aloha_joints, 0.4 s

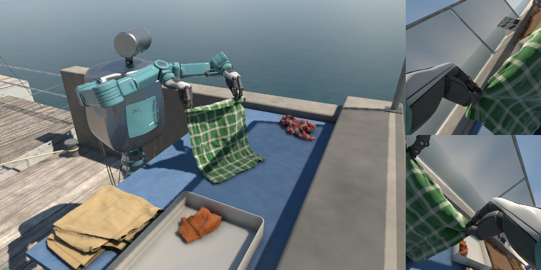R joints 116 18 -83 116 43 -109 87, 541 -53 312, 45 -16 -88, 88 -6 46, 0, tips 15 40 124, 22 51 126, 3 47 124. L joints 98 53 -65 108 59 -56 34, 624 181 311, 45 -16 -88, -79 39 -47, 0, tips 14 -37 124, 22 -49 125, 5 -49 125. Torso joints 232. Base. Camera 1313 -856 752, -58 67 -46, 76 65 -3
[1.708, 0.923, -1.142, 1.890, 1.034, -0.976, 0.596, 0.00, 0.014, -0.037, 0.124, 0.022, -0.049, 0.125, 0.005, -0.049, 0.125, 2.025, 0.320, -1.453, 2.017, 0.748, -1.901, 1.524, 0.00, 0.015, 0.040, 0.124, 0.022, 0.051, 0.126, 0.003, 0.047, 0.124, 0.232, 0.000, 0.000, 0.000]

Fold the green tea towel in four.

[1.667, 0.996, -1.156, 1.989, 1.049, -0.991, 0.620, 0.00, 0.019, -0.073, 0.106, 0.018, -0.024, 0.112, 0.005, -0.038, 0.118, 2.090, 0.296, -1.565, 2.083, 0.866, -1.875, 1.700, 0.00, 0.020, 0.074, 0.105, 0.018, 0.024, 0.112, 0.005, 0.038, 0.118, 0.232, 0.000, 0.000, 0.000]
